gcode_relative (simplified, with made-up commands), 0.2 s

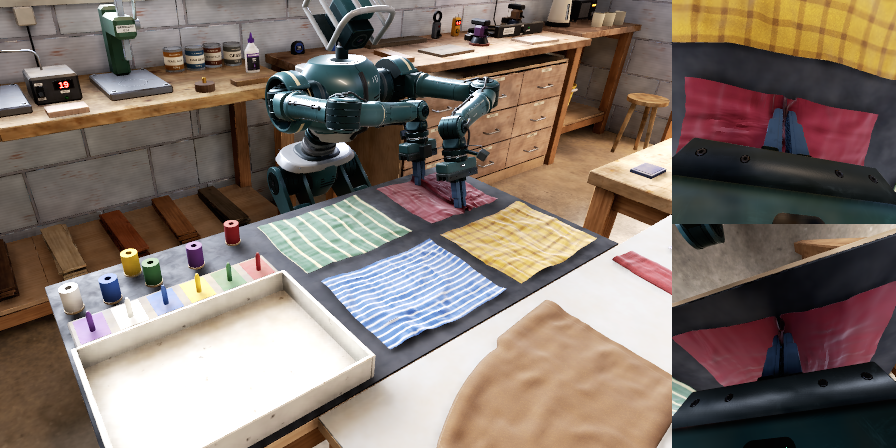R 364 51 15, 23 -1 -97, 6 100 0, 2. L 534 40 16, 32 -2 -95, -6 -100 0, 6. Base. Camera 1316 -977 651, -69 52 -50, 59 81 2

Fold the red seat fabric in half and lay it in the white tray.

T1 G91 G1 X0.1 Y-0.1 Z1.5 A-0.2 B-0.2 C0.0 S0.6
T2 G91 G1 X0.0 Y0.0 Z2.0 A0.2 B0.2 C-0.3 S7.6
